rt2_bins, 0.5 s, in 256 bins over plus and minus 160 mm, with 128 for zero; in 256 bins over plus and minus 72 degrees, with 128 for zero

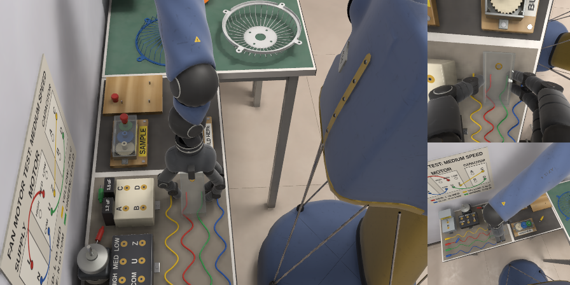R 481 152 26, -2 0 -100, -99 -12 2, 52, tips 0 -40 176, 15 35 178, -15 35 177. Base. Camera 403 841 1093, 3 -62 -79, -100 -5 0

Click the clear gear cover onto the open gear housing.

0 133 87 177 128 128 128 193 128 128 128 128 128 128 128 128 128 128 128 128
